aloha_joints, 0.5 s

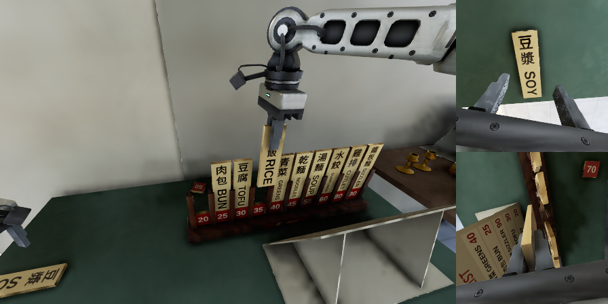R joints 127 39 -112 92 -61 92 -41, 454 -193 310, 0 1 -100, 100 -2 0, 10. L joints 97 71 -105 100 -95 84 -80, 426 403 115, 1 12 -99, -94 33 3, 66. Torso joints 351. Base. Camera 128 -19 498, 84 -18 -51, -21 -98 0
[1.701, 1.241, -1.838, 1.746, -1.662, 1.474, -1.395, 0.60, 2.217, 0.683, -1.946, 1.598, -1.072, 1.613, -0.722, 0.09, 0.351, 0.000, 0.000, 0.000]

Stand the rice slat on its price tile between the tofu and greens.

[1.538, 1.180, -1.890, 1.614, -1.797, 1.311, -1.079, 0.60, 2.156, 0.621, -1.948, 1.463, -1.107, 1.602, -0.799, 0.00, 0.351, 0.000, 0.000, 0.000]
